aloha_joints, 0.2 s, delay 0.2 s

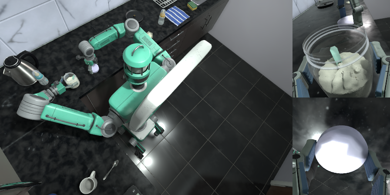R joints 106 6 85 88 -74 -87 -126, 459 36 65, 0 0 -100, 46 -89 0, 76. L joints 134 28 3 105 59 -71 33, 484 209 79, 4 -98 -18, -100 -4 0, 85. Torso joints 220. Base. Camera -222 361 1113, 20 -36 -91, -75 -65 10
[2.336, 0.495, 0.044, 1.836, 1.032, -1.235, 0.570, 0.73, 1.853, 0.098, 1.484, 1.531, -1.291, -1.525, -2.207, 0.65, 0.220, 0.000, 0.000, 0.000]

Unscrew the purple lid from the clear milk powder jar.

[2.291, 0.538, 0.012, 1.768, 0.976, -1.287, 0.571, 0.65, 1.803, 0.107, 1.411, 1.572, -1.341, -1.438, -2.189, 0.57, 0.220, 0.000, 0.000, 0.000]
